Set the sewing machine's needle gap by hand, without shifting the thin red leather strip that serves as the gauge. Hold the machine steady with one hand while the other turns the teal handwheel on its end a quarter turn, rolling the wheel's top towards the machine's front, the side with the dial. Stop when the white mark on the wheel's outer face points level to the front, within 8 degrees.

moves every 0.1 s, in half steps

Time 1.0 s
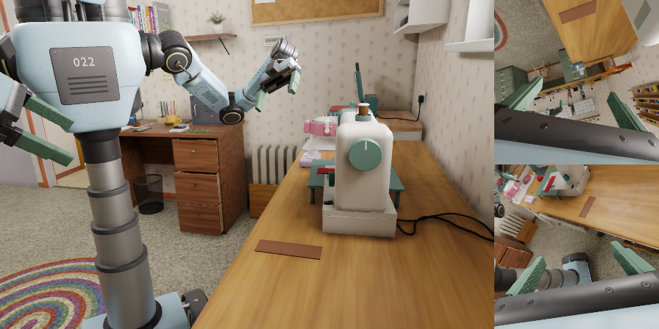C517 R425525381559565548538530413110e333524383 L516526478478557421574457448110e482540558

hold
Re492488494
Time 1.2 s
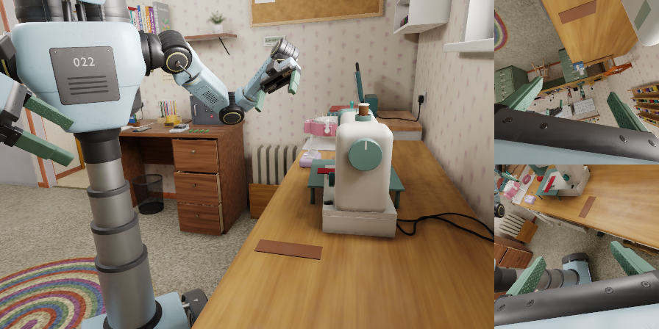C517 R425525381559565548538530413110e333524383 L516526478478557421574457448110e482540558

Re479470488
Re474458484
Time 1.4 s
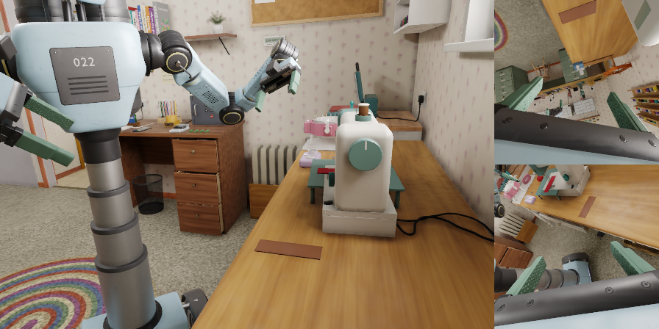C517 R425525381559565548538530413110e331521382 L516526478478557421574457448110e482540558

Re474454484
Re476452486
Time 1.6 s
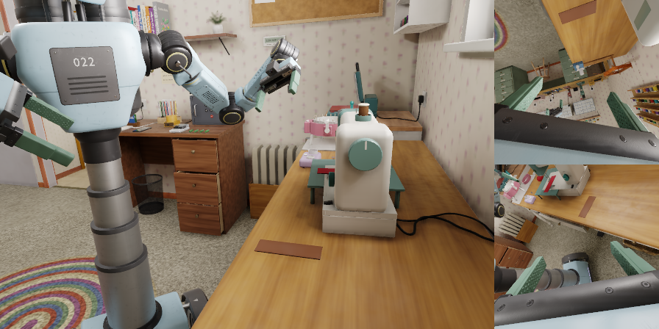C517 R425525381559565548538530413110e328516380 L516526478478557421574457448110e482540558

Re479452488
Re482454490
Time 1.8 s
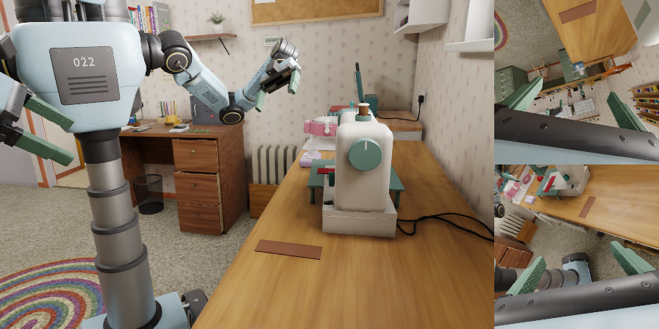C517 R425525381559565548538530413110e326510379 L516526478478557421574457448110e482540558

R503500502500500500460e489460492 L502502497503500500490
R515500513500500497460e498480496 L510504490507498500500
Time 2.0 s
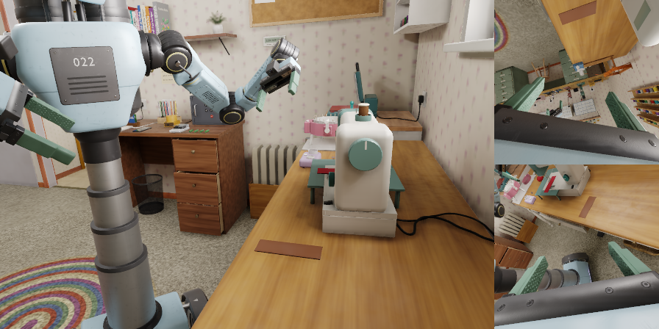C517 R426525381559565548538530413103e325506378 L516526478478558422574458448105e482539558

R530498526500500493460e511498498 L519506479514494500500
R554498545499500487460 L530508465526490498500
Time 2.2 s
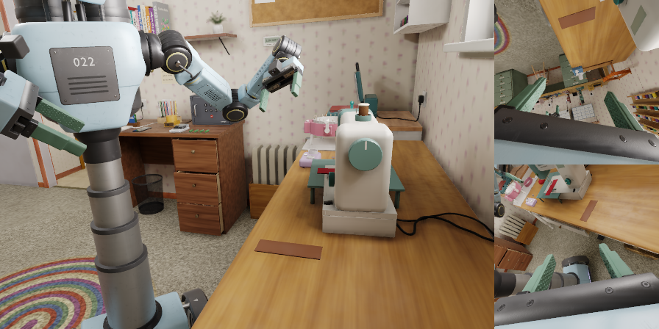C517 R430525385561563548539529413067e326505378 L519527475480564426576462447100e485537558

R574498562500502483460 L539510451534486497500
R586494572502502480460 L546508444537484496500
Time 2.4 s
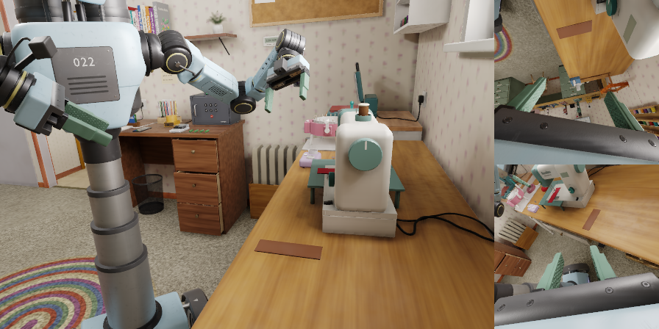C517 R439524392566558548541526412039e330508378 L524528469485574434578468446100e493530556

R591492576500502478460 L550508442539482496500
R593494577499502477469 L550506440541480494500
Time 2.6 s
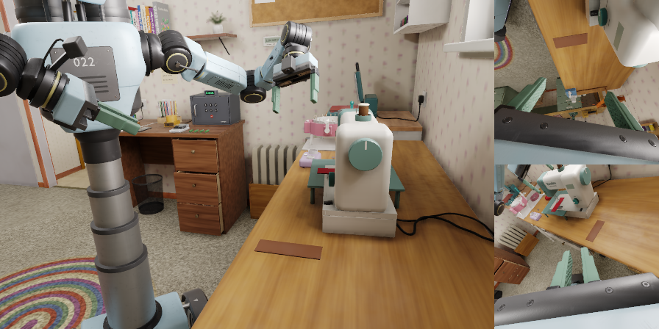C517 R450523401571553547542522412010e336510378 L529529463491583445581475447100e503521553

R593494580500504478500 L551504438542478493500
R590494577500504478500 L551504441540478491500
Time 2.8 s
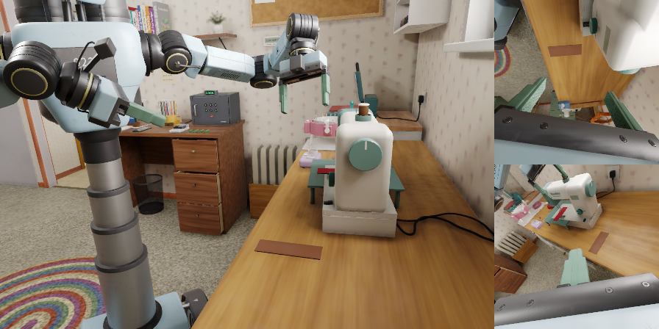C517 R460523409575547546543519412000e344512379 L535529456497591459585480451100e512508547

R591492579499504477500 L551504441540478491500
R593494577499504477500 L551504441538478490500
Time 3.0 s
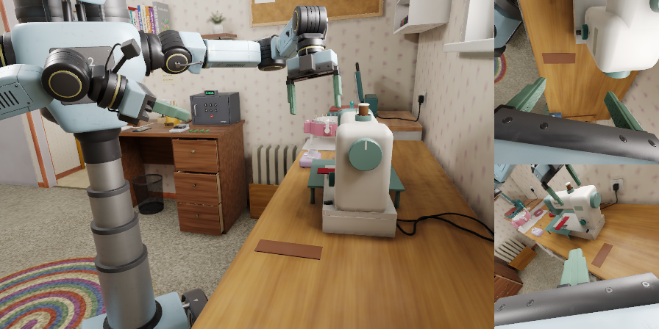C517 R470522418579541545543515411000e352514381 L540530449503596473588485455100e519495538

R593492577499504477500 L554504440538478488500
R591494576499504477500 L555506443538478488500
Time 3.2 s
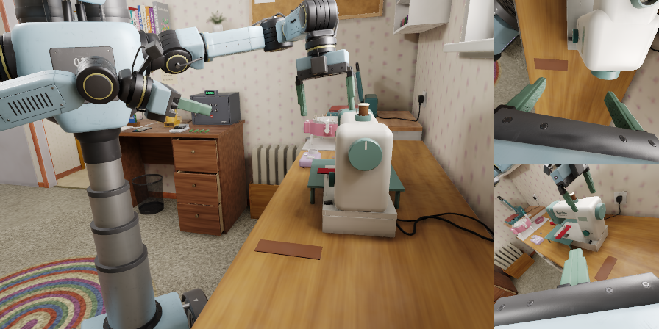C517 R478522424582536545543512411000e361516384 L544530444507598484590487459100e523480525

R591494576498506479500 L553510445536476486500e506418363
R591494576498506479500 L554518447538476485500e493442353
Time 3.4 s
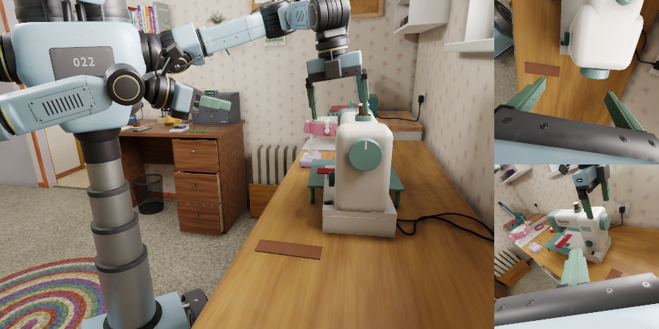C517 R490521434586528542542507410000e371517389 L552532437515599503593487467100e524470510

R588494574499506480500 L552524453535480485500e480456354
R576494563500506483500 L545530468529484486500e476478378
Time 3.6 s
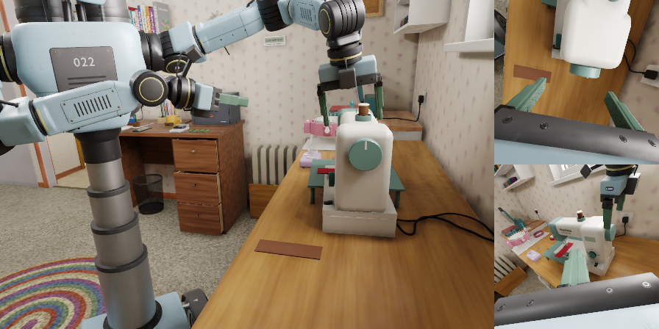C517 R500520442589521541541504409000e380520395 L557535432519597517595486472100e521466494

R560496550498504486500 L533532484524486487500e478498409
R543498533497504490500 L518526498515490489500
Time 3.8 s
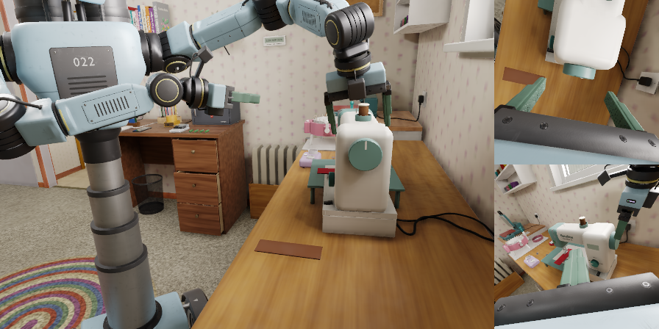C517 R506520447590517540540501408000e386521401 L560538431522594526596484475100e519465483

R526500518499502494500 L510518502510494492500
R511500508 L505508503
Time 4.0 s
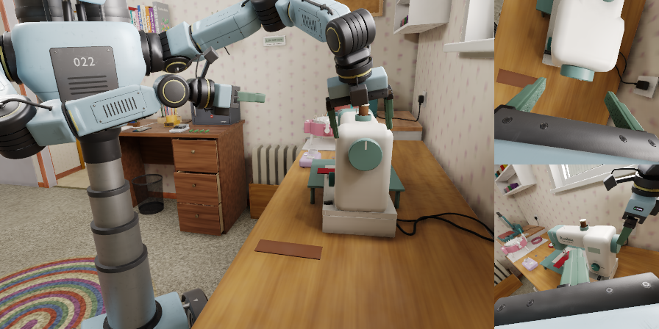C517 R508520449591516539540500408000e388522404 L561540431524592530596483476100e518466480

hold
R500500500500502500500
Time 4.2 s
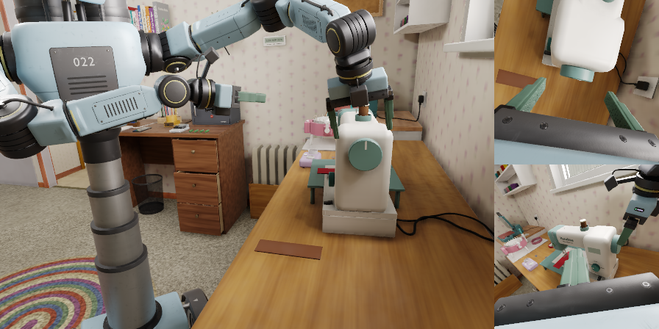C517 R508520449591516539540500408000e389522404 L561540431524592530596483476100e518466479

hold
hold
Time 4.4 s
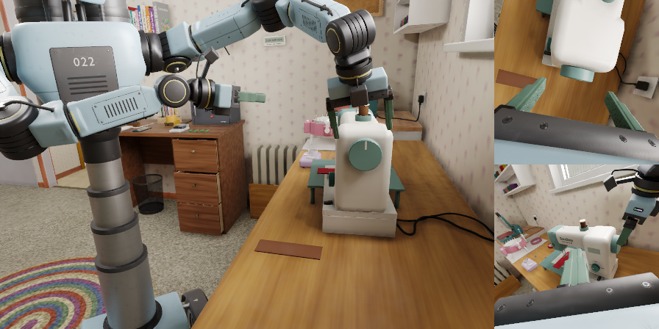C517 R508520449591516539539500408000e389523405 L561540431524592529596483476100e518466480

hold
R500504497
R498506499e500504497 Le499502502
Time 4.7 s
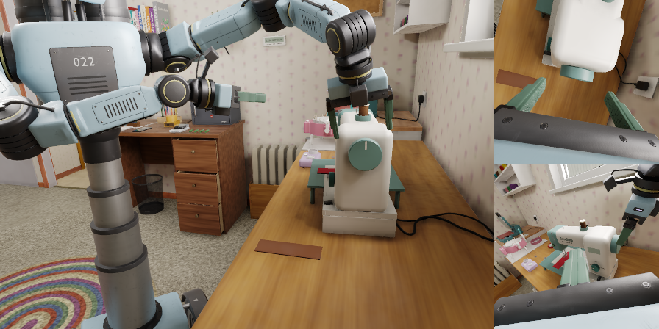C517 R508520449591516539539500408000e389523405 L561540431524592529596483476100e518466480

R500510500e500508497
R500514500e501512498 Le499508502
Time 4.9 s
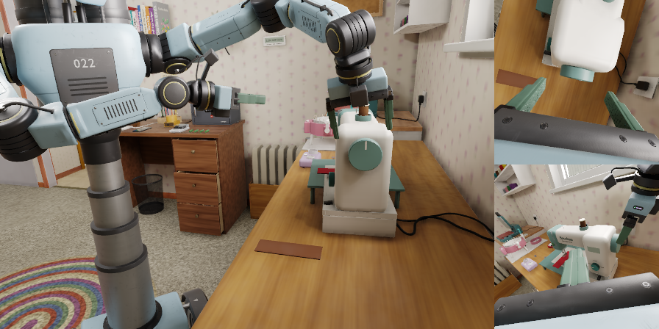C517 R508521449591516539539500408000e389524404 L561540431524592529596483476100e518467480

R500516500e500516500 Le498510503
R500520500e500520500 Le498512503
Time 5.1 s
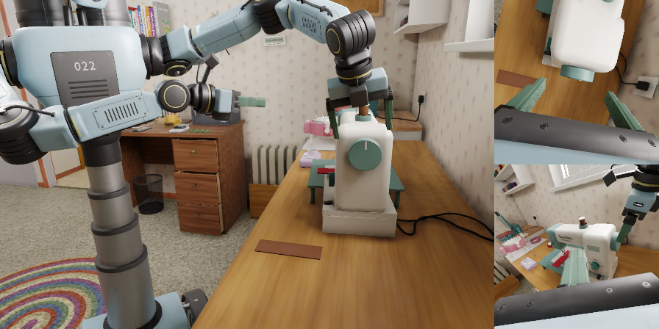C517 R508523449591516539539500408000e389526404 L561540431524592529596483476100e518468480

R500522500e500524500 L500498500e498514503
R500526500e500526500 Le498514503
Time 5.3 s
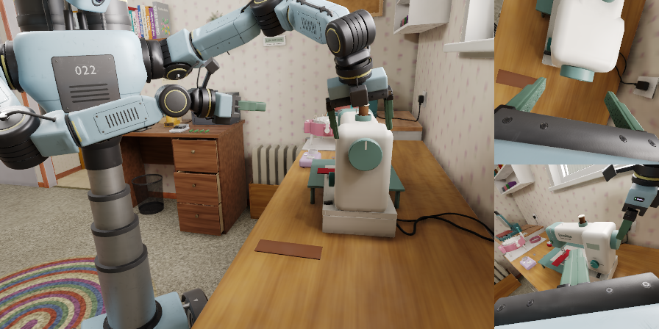C517 R508525449591516539539500408000e389528404 L561540431524592529596483476100e517469481

R500528500e500530500 Le498518503
R500532500e500532500 Le495520504
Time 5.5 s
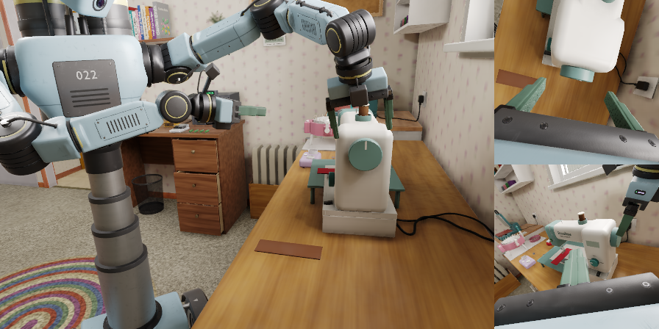C517 R508528449591516539539500408000e389531404 L561540431524593529596483476100e517471481

R500534500e500536500 Le495522504
R500536500e500538500 Le495522504
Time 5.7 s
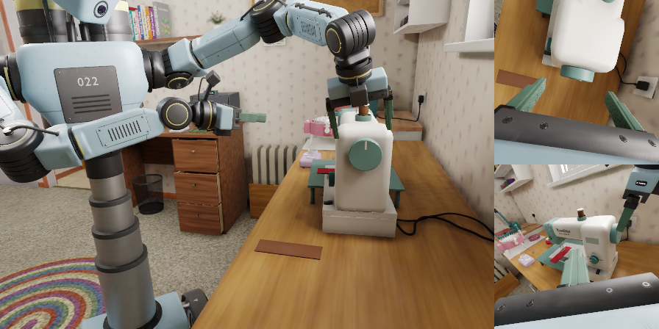C517 R508532449591516539539500408000e389535404 L561540431524592529596483476100e517474481

R500538500e500538500 Le494524501
R500542500e500540500 Le494524501
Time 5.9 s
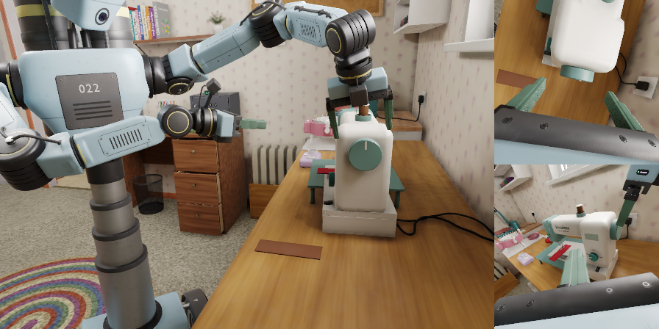C517 R508537449591516539539500408000e389540404 L561540431524592529596483476100e516476482

R500542500e500540500 Le494524501
R500544500e500542500 Le494524501
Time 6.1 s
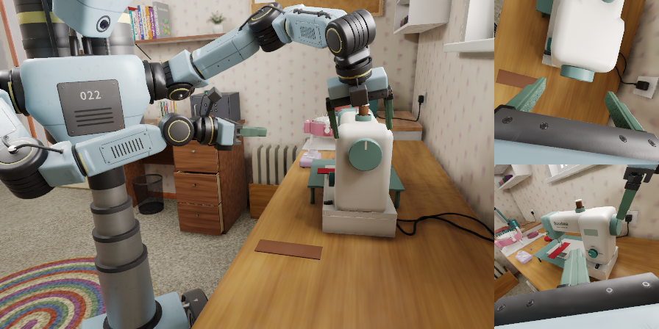C517 R508541449591516539539500408000e389544404 L561540431524593529596483476100e516479482

R500544500e500542500 L500498500e493526500
R500544500e500542500 Le493528500
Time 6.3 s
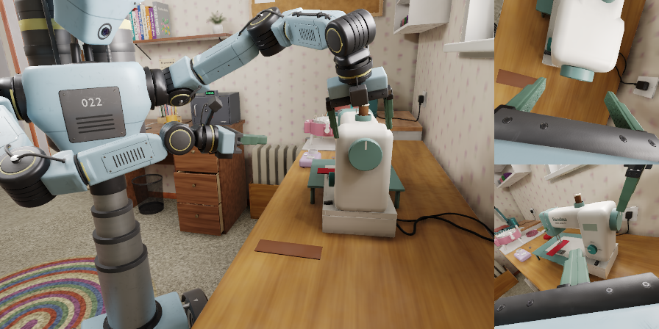C517 R508546449591516539539500408000e388549404 L561540431524593529596483476100e515482482

R500544500e500542500 Le494528498
R501544498e500542500 Le492526497
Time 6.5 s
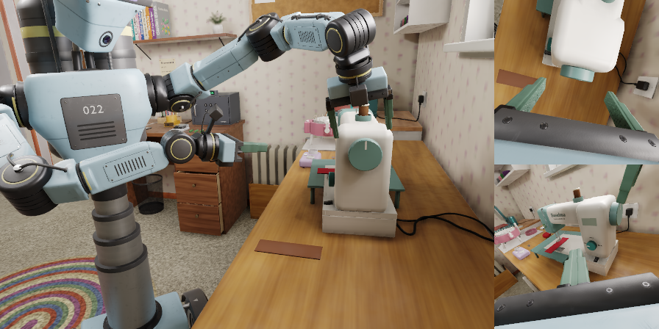C517 R508551449591516539539500408000e388553404 L561540431524593529596483476100e514485482

R500542500e500542500 Le491526496
R500542500e500542500 Le491528496
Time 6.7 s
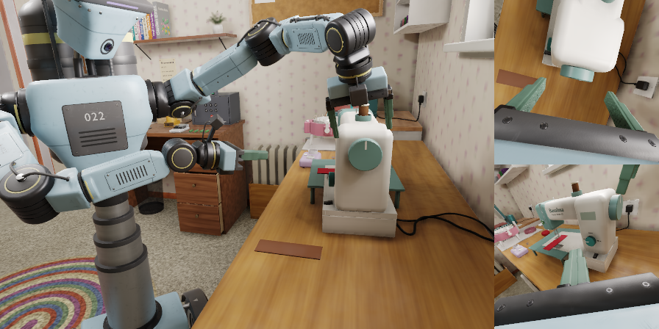C517 R508556449591516539539500408000e388558405 L561540431524593529596483476100e513488481

R500540500e500540500 Le491528496
R500538500e500540500 Le492528494
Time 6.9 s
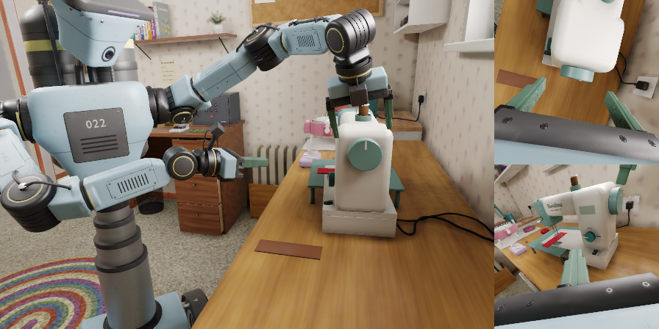C517 R508561449591516539539500408000e388563405 L561540431524593529596483476100e512491481

R500536500e500538500 Le490528493
R500538500e500538500 Le490528493
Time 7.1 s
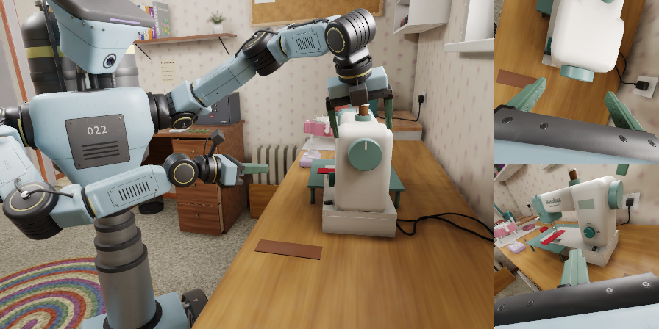C517 R508565449591516539539500408000e388567405 L561540431524593529596483476100e511494480

R500538500e500538500 L499500502e490528493
R500538500e500538500 Le490528490
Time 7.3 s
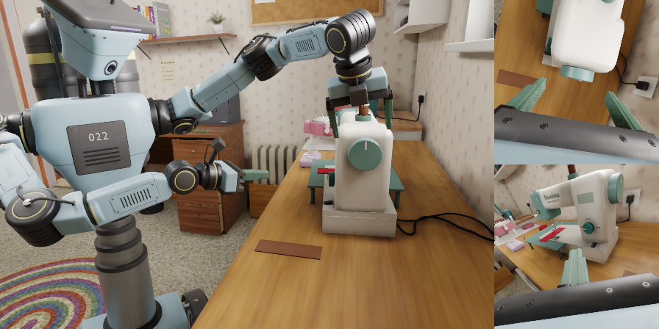C517 R508569449591516539539500408000e388571405 L561540431524593529596483476100e510497479

R500534500e501536498 L500500500e489530488
R500530500e501536498 Le488530486
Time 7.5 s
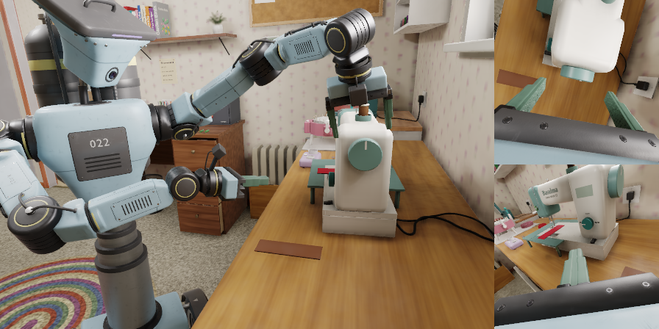C517 R508573449591516539539500408000e388575404 L561540431524593529596483476100e509501478

R500528500e501534498 Le488528486
R500526500e500528500 Le491524489
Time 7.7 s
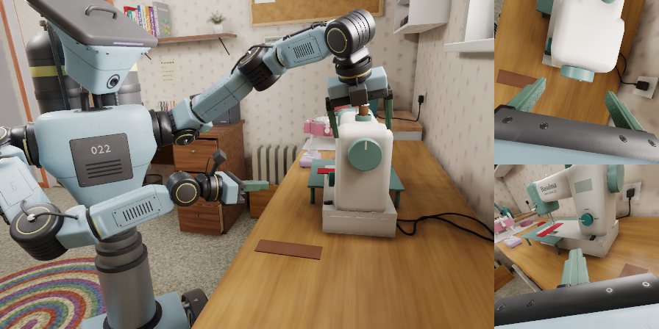C517 R508576449591516539539500408000e389579404 L561540431524593529596483476100e508504476

R500522500e500522500 Le492520490
R500518500e500518500 L500502500e494516491
